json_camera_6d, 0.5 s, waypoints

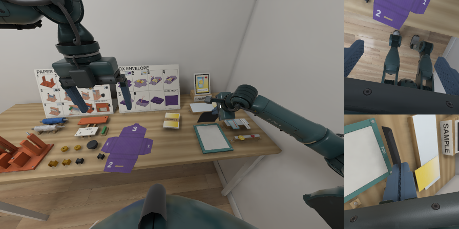R 210 -14 567, -8 20 98, -7 -98 20, 1. L -182 -23 319, 0 77 64, 99 -7 9, 110. Base. Camera 501, 0 -77 -64
{"right": {"position": [0.210, -0.014, 0.567], "rotation": [-0.995, 0.050, -0.089, -0.066, -0.978, 0.196], "gripper": 0.001}, "left": {"position": [-0.182, -0.023, 0.319], "rotation": [-0.113, -0.640, 0.760, 0.994, -0.073, 0.086], "gripper": 0.110}, "base": [0.000, 0.000, 0.000]}

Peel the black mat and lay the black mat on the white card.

{"right": {"position": [0.217, 0.073, 0.542], "rotation": [-0.995, 0.049, -0.089, -0.067, -0.977, 0.205], "gripper": 0.000}, "left": {"position": [-0.182, -0.023, 0.319], "rotation": [-0.113, -0.640, 0.760, 0.994, -0.073, 0.086], "gripper": 0.110}, "base": [0.000, 0.000, 0.000]}
